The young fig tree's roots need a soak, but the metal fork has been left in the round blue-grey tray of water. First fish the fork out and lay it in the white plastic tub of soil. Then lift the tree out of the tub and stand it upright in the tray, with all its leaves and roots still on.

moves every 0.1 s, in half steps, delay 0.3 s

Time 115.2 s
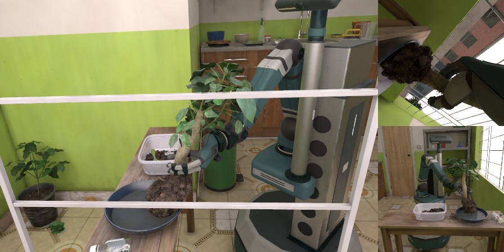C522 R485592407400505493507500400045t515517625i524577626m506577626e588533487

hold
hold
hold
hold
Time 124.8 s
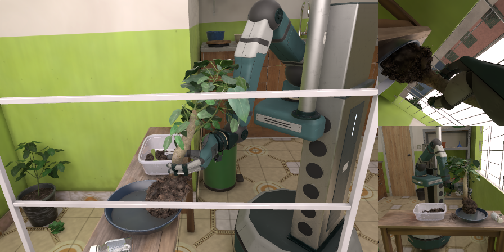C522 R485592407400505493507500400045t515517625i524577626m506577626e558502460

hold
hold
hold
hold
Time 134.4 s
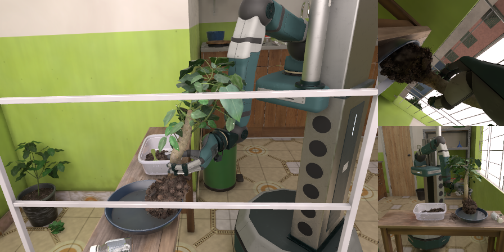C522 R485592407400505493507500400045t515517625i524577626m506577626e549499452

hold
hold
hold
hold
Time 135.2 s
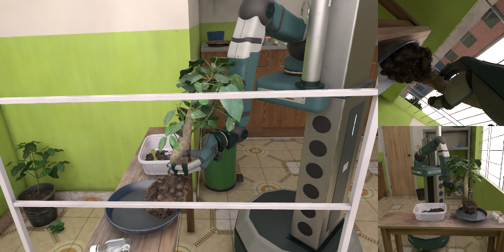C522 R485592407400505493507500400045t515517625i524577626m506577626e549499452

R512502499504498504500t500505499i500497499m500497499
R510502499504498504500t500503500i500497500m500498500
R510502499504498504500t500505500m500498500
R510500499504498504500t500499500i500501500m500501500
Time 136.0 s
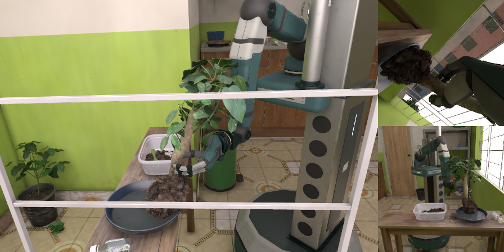C522 R488592407400502491509505401037t515521624i524573625m506574625e550499451

hold
hold
hold
hold
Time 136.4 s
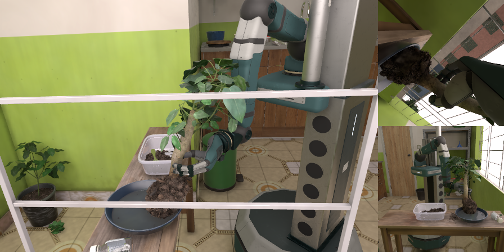C522 R488592407400502491509505401038t515520624i524573625m506573625e550499451

hold
hold
hold
hold
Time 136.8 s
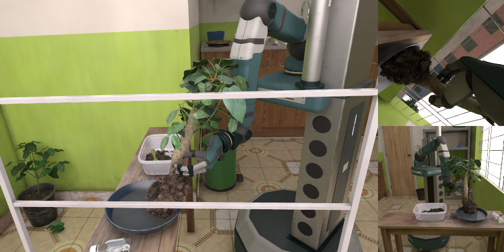C522 R488592407400502491509505401038t515520624i524573625m506573625e550499451

hold
hold
hold
hold
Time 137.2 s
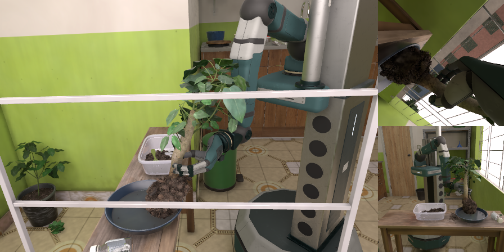C522 R488592407400502491509505401038t515520624i524573625m506573625e550499451

hold
hold
hold
hold
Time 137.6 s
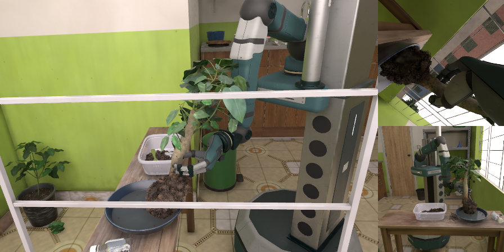C522 R488592407400502491509505401038t515520624i524573625m506573625e550499451

hold
hold
hold
hold
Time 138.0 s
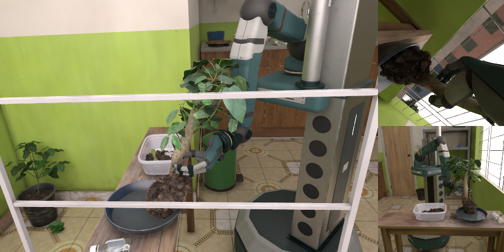C522 R488592407400502491509505401038t515520624i524573625m506573625e550499451

Rt500505500i500495500m500495500
hold
Ri500495500m500495500
Rt500504500i500495500m500495500
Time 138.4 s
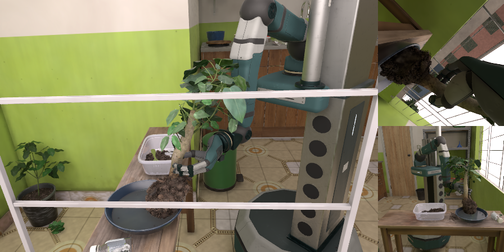C522 R488592407400502491509505401038t515520624i524573625m506573625e550499451

Rt500504500i500495500m500495500
Rt500504500i500501500m500495500
Rt500505499i500497499m500498499
Rt501514496i499492498m500494497
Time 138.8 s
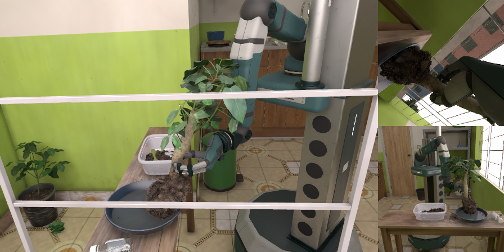C522 R488592407400502491509505401027t515526624i524567625m506567625e550499451

Rt502523492i498487496m500489495
Rt502524491i498487496m499488495
Rt502524492i498486496m499487495
hold
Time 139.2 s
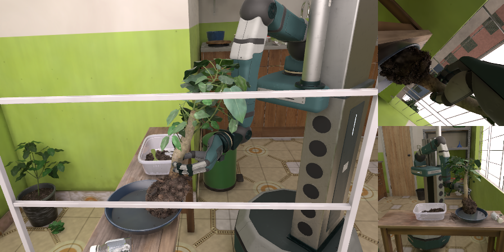C522 R488592407400502491509505401023t515528624i524566625m506565625e550499451

hold
Rt503525491
hold
hold
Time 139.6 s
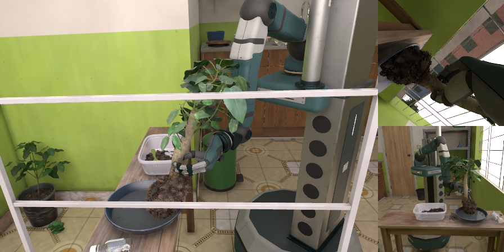C522 R488592406400502491509505401022t515528624i524565625m506565625e550499451

hold
hold
hold
hold
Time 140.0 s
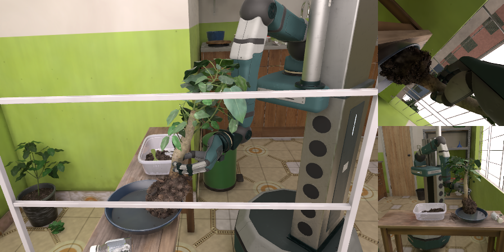C522 R488592407400502491509505401021t515529624i524565625m506565625e550499451

hold
hold
hold
hold
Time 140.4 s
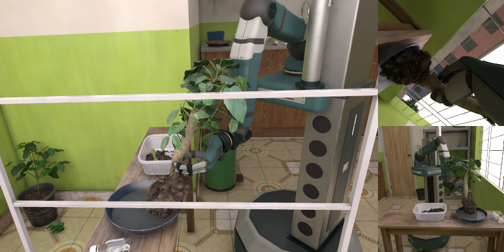C522 R488592406400502491509505401021t515529624i524565625m506565625e550499451

hold
hold
R496496500
R494494499
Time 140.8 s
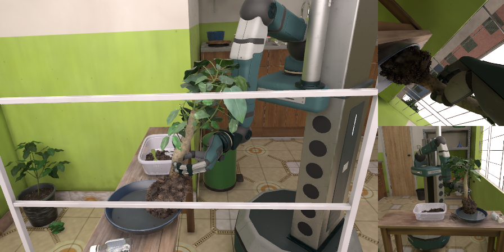C522 R488592406400502491509505401021t515529624i524565625m506565625e550499451

R492492497498500500500
R492492497
R490490497498500498500
R492490495
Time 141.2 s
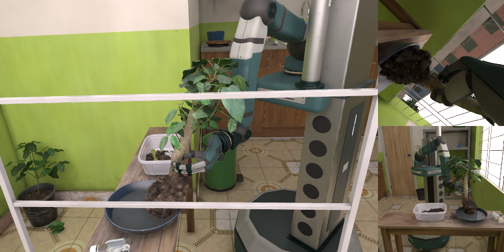C522 R488592406400502491509506401021t516529624i524565625m506565625e550499451

R492492495498500500500
R493492495498500500500
R493492495
R493492493498500500500
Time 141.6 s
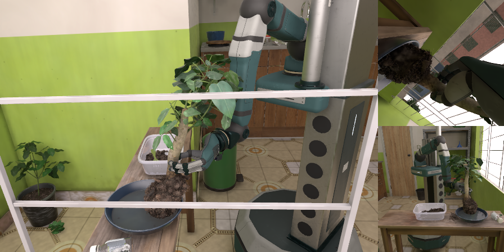C522 R486591406400503491509504400022t516529624i524565625m506565625e550498452

hold
R500496498498500500500
hold
hold
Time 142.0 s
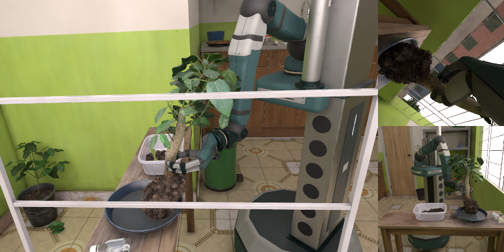C522 R484590404400503492509504400022t516529624i524565625m506565625e550497452

hold
Rt501524492
hold
hold
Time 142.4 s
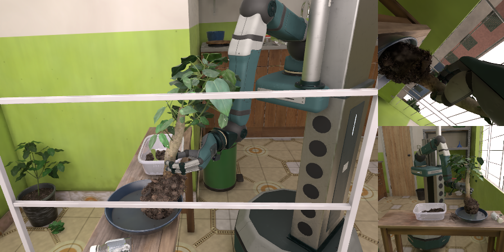C522 R484590404400503492509503400022t516529624i524565625m506565625e550497452

hold
hold
hold
hold
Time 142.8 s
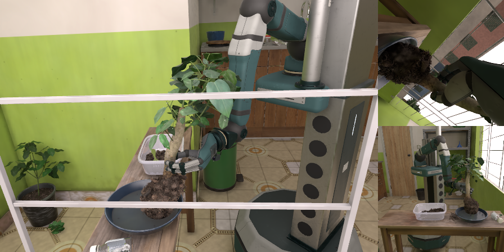C522 R484590404400503492509503400022t515529624i524565625m506565625e550497452

hold
hold
hold
hold
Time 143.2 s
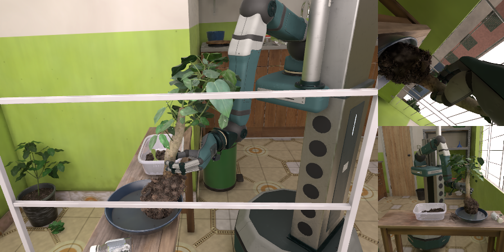C522 R484590404400503492509503400022t515529624i524565625m506565625e550497452

hold
hold
hold
hold
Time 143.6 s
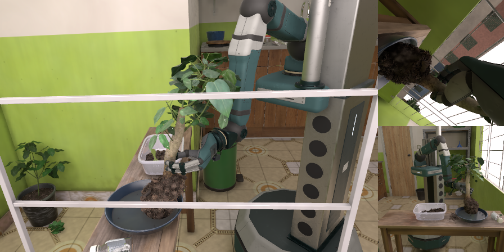C522 R484590404400503492509503400022t515529624i524565625m506565625e550497452

hold
hold
hold
hold
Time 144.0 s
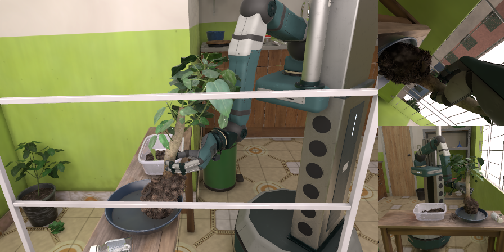C522 R484590404400503492509503400022t515529624i524565625m506565625e550497452

hold
hold
hold
hold
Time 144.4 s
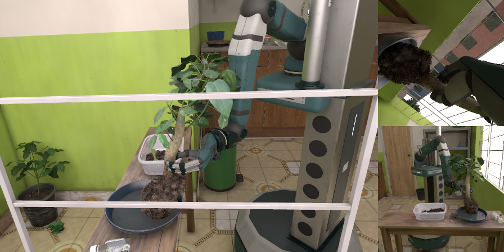C522 R484590404400503492509503400022t515529624i524565625m506565625e550497452

hold
hold
hold
hold
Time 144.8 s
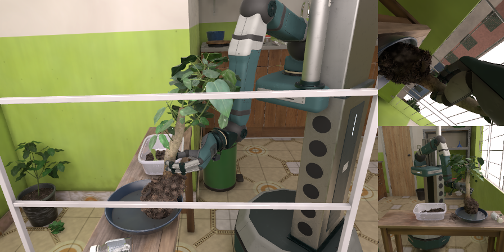C522 R484590404400503492509503400022t515529624i524565625m506565625e550497452

hold
hold
hold
hold
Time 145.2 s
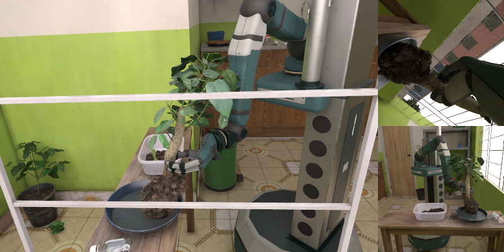C522 R484590404400503492509503400022t515529624i524565625m506565625e550497452

hold
hold
hold
hold
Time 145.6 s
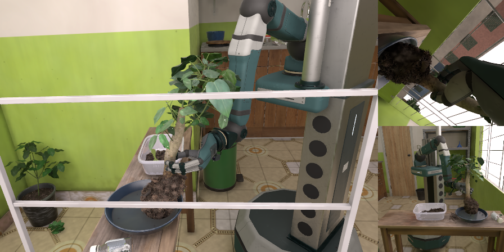C522 R484590404400503492509503400022t515529624i524565625m506565625e550497452

hold
hold
hold
hold
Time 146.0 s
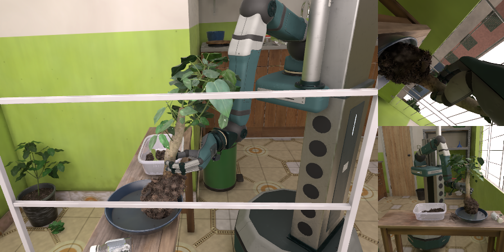C522 R484590404400503492509503400022t515529624i524565625m506565625e550497452

hold
hold
hold
hold
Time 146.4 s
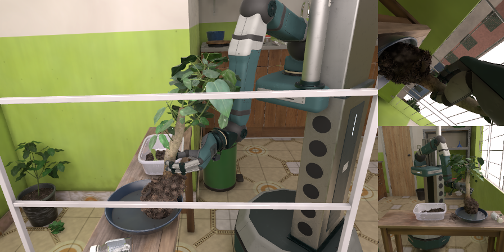C522 R484590404400503492509503400022t515529624i524565625m506565625e550497452

hold
hold
hold
hold
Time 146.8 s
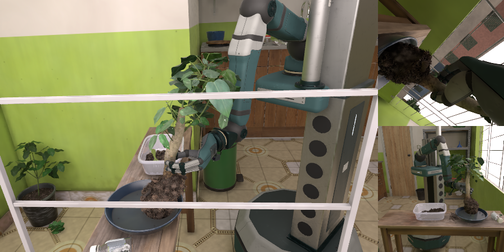C522 R484590404400503492509503400022t515529624i524565625m506565625e550497452

hold
hold
hold
hold
